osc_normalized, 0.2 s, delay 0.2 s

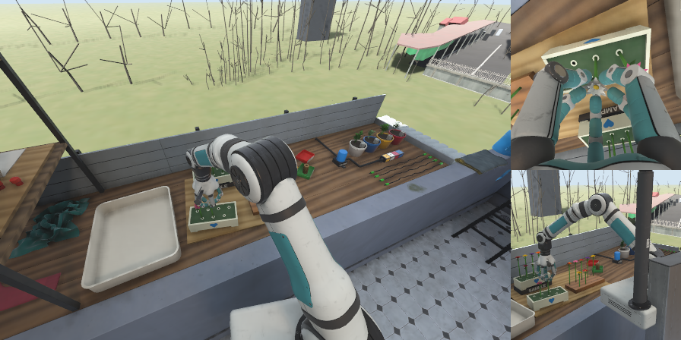R 600 283 184, 0 0 -100, 93 37 0, 30, tips 0 -22 146, 19 -6 145, 14 20 145, -13 18 146, -21 -7 145. Base. Camera 24 174 865, 73 -12 -67, -16 -99 0

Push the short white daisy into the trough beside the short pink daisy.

[-0.002, 0.001, -0.011, 0.007, -0.002, -0.007, 0.80, 0.000, 0.000, 0.000, 0.008, -0.001, 0.008, 0.008, 0.000, 0.003, 0.000, 0.000, 0.000, 0.000, 0.000, 0.000, 0.000, 0.000, 0.000]
